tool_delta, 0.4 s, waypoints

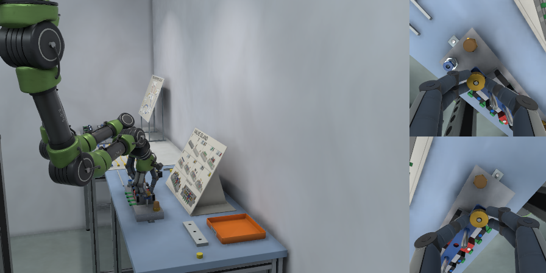R -224 562 1626, 0 100 0, -56 0 -83, 27, tips 0 -21 144, 12 22 146, -12 23 146. L -289 562 1832, 0 100 0, 86 1 -50, 19, tips 0 18 144, 12 -19 146, -12 -19 146. Base. Camera 1453, 0 21 98, 100 0 0

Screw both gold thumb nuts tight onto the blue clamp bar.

R500500500501500497499t500501500i500500500m500500500 L500500499499500530485t500484494i500515495m500514495 B500500500
